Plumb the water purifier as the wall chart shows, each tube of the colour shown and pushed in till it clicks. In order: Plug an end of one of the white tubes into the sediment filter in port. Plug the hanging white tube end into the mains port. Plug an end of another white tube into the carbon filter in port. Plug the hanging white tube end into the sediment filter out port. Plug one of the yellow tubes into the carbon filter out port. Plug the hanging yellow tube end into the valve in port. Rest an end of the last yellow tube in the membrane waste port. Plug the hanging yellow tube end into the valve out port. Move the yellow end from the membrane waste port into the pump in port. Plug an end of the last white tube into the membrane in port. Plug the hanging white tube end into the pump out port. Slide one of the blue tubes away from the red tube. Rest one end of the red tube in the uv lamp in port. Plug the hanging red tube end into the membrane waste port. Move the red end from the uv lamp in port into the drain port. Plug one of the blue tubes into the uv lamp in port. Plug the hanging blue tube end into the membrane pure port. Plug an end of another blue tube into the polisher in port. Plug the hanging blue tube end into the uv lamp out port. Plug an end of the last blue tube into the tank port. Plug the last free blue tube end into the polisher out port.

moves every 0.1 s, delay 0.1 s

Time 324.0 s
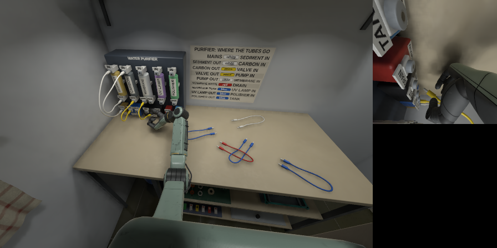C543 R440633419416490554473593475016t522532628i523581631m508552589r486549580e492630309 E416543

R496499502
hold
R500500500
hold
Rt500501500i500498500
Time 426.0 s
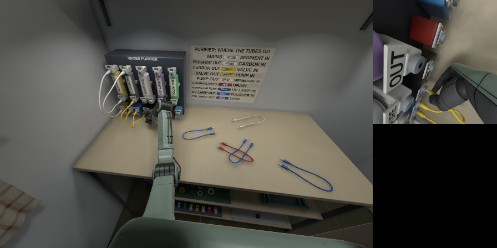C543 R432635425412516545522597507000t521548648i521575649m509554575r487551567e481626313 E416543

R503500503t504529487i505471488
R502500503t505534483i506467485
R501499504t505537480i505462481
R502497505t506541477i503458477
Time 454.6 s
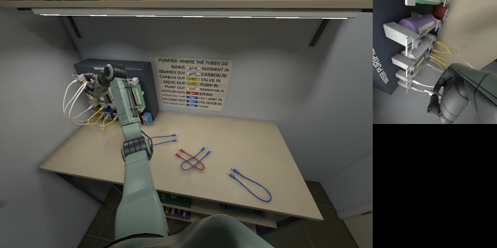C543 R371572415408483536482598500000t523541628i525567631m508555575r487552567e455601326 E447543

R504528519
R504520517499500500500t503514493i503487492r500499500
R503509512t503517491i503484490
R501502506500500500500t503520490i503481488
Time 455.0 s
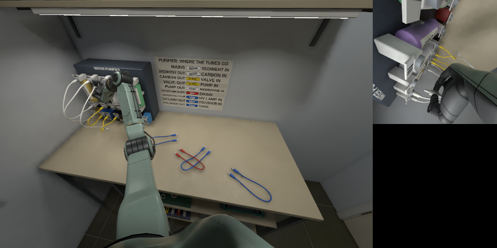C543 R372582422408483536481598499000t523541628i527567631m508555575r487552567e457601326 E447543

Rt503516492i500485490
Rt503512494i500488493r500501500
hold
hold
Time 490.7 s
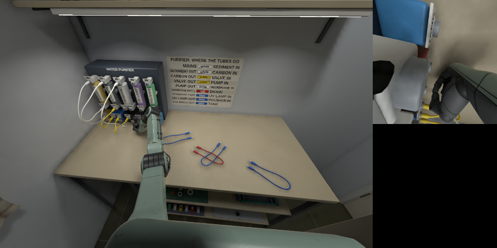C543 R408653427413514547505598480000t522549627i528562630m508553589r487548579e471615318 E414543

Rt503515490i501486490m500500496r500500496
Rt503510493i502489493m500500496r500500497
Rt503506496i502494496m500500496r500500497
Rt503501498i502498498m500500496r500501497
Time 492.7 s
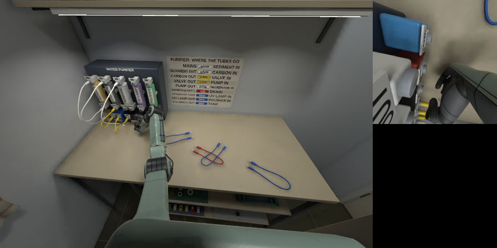C543 R412648422413514546504597477017t522531629i523582630m508552590r487548580e474620315 E414543

R492460466486493502500
R489459461483491503500
R488460460482490503500
R490465464483491503500
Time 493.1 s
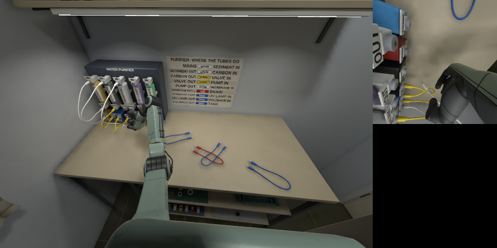C543 R409631407408520534504590458016t522531629i523581630m508552590r487548580e474619316 E414543

R492474473488493502500
R495484483492495501500
R497492492
R499497498499498501500
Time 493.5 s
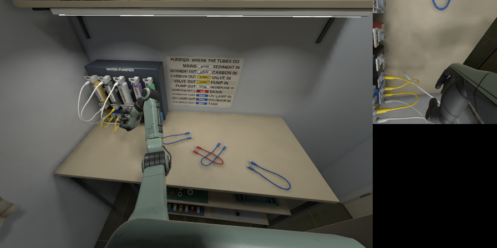C543 R406622396405523523506582444016t522531629i523581630m508552590r487548580e472614319 E414543

hold
hold
hold
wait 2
R499505502500503500500
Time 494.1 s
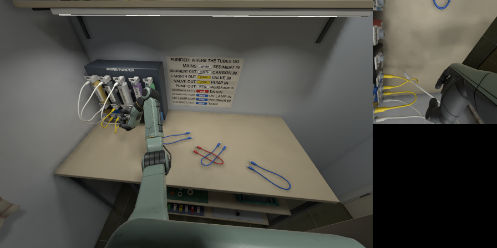C543 R406622396405522522506582444016t522531629i523581630m508552590r487548580e472614319 E414543

R498513505499506501500
R497524508498511502500
R496532511498516503500
R496536512498518503500
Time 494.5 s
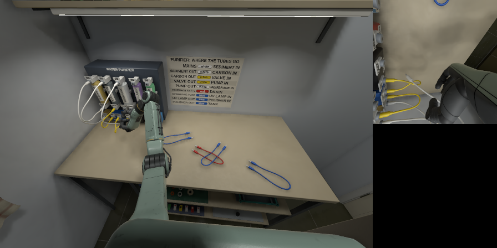C543 R405627398407521530500582442016t522531629i523581630m508552590r487548580e472618317 E414543

R496535512499518503500
R497527509499514502500
R498517505499509501500
R499507502500505500500
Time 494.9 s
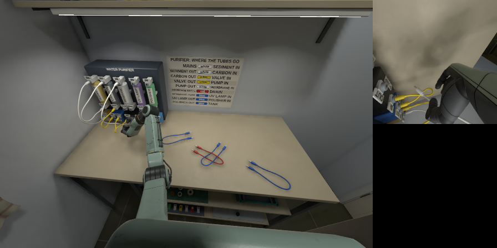C543 R404642404416519551482580442016t522531629i523581630m508552590r487548580e472628309 E414543

hold
R500500500
hold
hold
hold
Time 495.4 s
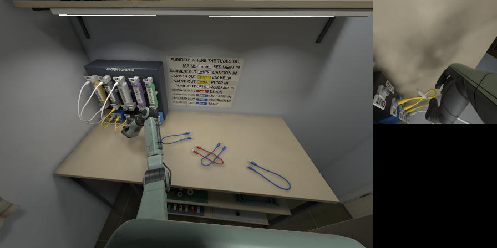C543 R404644405419519555480580443016t522531629i523581630m508552590r487548580e472629308 E414543

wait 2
R496504504499500502500
R492509508498501505500
R487515513497502508500
R483518516497502509500
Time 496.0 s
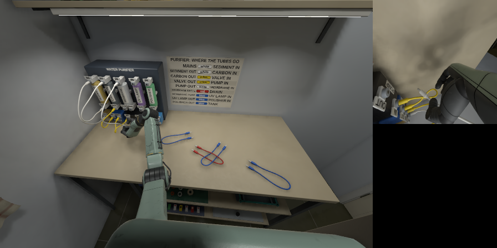C543 R402645407418517555477578442016t522531629i523581630m508552590r487548580e472628309 E414543

R481514515498501507500
R482509512498501504500
R486503508499501502500
R490500504
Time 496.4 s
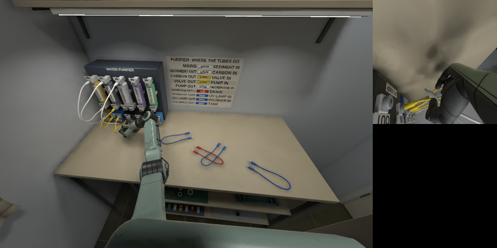C543 R394651414418510556467573440016t522531629i523581630m508552590r487548580e469621314 E414543

R495499502
hold
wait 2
Rt500503500i500497500
Rt500505500i501495500
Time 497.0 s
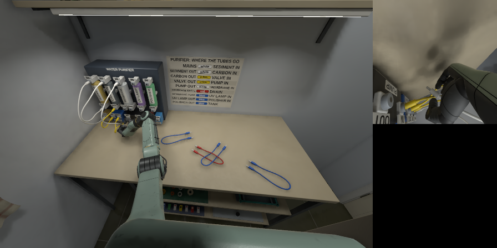C543 R391651415418510557467572440016t522531629i523581630m508552590r487548580e468618315 E414543

hold
Ri501495500
Ri500496500
Rt500501500i500496500
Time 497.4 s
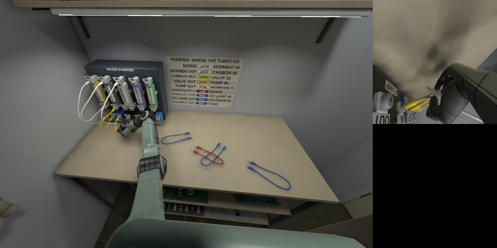C543 R391651415418510557467572440008t522536629i524575630m508552590r487548580e468618315 E414543

Rt500502500i500495500
Rt500503500
Rt500504500i501495500
Rt501503498i501496498m500500499
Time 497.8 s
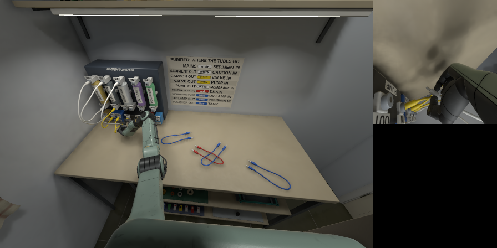C543 R391651415418510557467572440004t522538629i524570631m508552590r487548580e468618315 E414543

Rt502514493i503487492m500500497r500501497
Rt503523486i505479485m500499496r500500496
Rt504525485i505477484m500500496
Rt504526486i505476484m500500496r500500497
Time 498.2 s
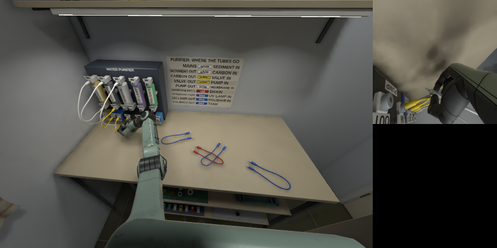C543 R391651415418510557467572440000t522541627i525567629m508552587r487549577e468618315 E414543

Rm500500496r500500497
Rm500500496r500500497
Rm500500496r500501497
Ri506475483m500500496r500501497
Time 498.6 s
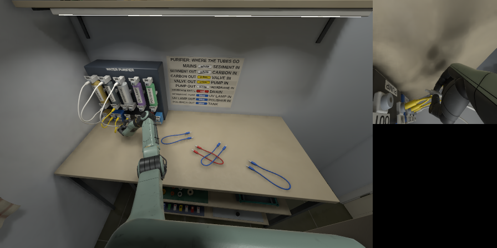C543 R391651415418510557467572440000t520542627i525567630m508552582r487548573e468618315 E414543

hold
Rm500501497r500501497
hold
hold
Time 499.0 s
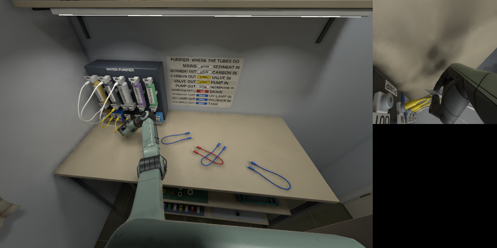C543 R391651415418510557467572440000t520542627i525567630m508553577r487550569e468618315 E414543

R507497499503498498500t507525486m500501499r500502499
R516494498507496494500
R525491498512494489500
R529489498516491484500
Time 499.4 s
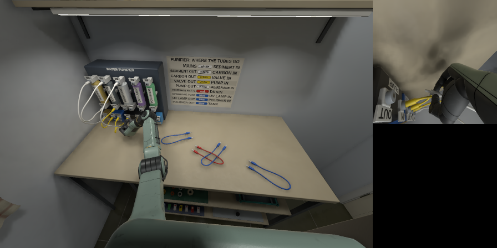C543 R395650414417510555472577442000t521542627i525567630m508554576r487552568e469620315 E414543

R526492499518490481500
R521497500519491480500
R515503502519491479500
R509508503518491478500
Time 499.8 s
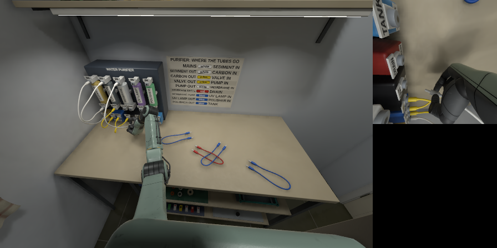C543 R406648414414520547502593463000t521542627i525567630m508554576r487552568e471624312 E414543

R504511507515492481500
R501512511512494485500
R500509512507497490500
R500505509503499495500
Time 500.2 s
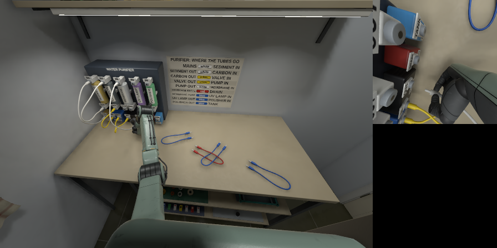C543 R409652417416534543531594487000t521542627i525567630m508554576r487552568e468624312 E414543

R500501505
R500500501501500500500
hold
hold
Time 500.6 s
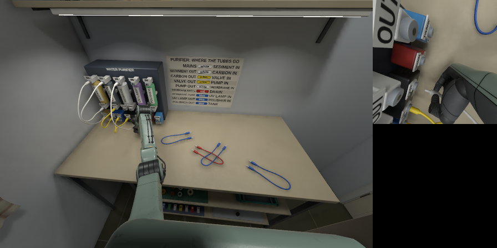C543 R409654419417536542535593490000t521542627i525567630m508554576r487552568e467622313 E414543

hold
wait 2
R500499503500501503500
R501499507500503506500
R501500510500504508500
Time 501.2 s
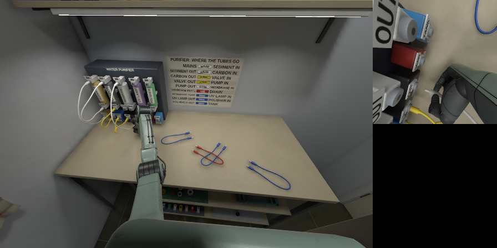C543 R409654420417535543534594490000t521542627i525567630m508554576r487552568e467622313 E414543

R501500511500504509500
R501500510500502506500
R502500507500501502500
R501499505
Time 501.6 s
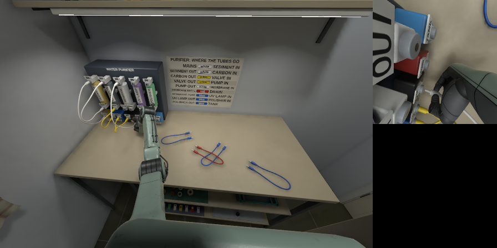C543 R410653424416525547522597488000t521542627i525567630m508554576r487552568e469620314 E414543

R500499504
Rt507525486i506476481
hold
hold
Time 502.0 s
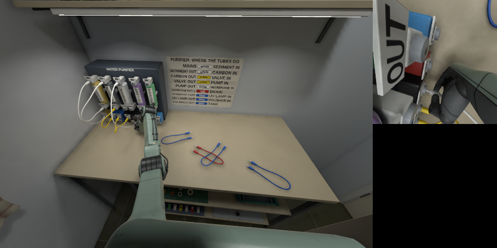C543 R410653426416525548522597488000t521542627i525567630m508554576r487552568e469618316 E414543

hold
hold
hold
R502501500502500499500
R503501499504500499500
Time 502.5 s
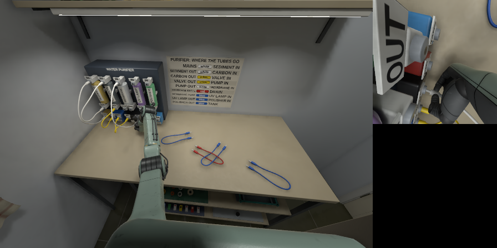C543 R410653426416525548522597488000t521542627i525567630m508554576r487552568e469618316 E414543

R502500501503501499500
R501500503
R503499505
R504498507
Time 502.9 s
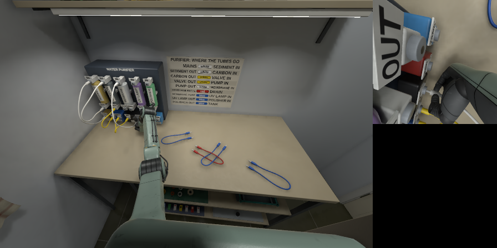C543 R410653427416525549524597492000t521542627i525567630m508554576r487552568e469620314 E414543

R502498511
R501497514
R501497515t508525487
R502495518t506525486i506476483
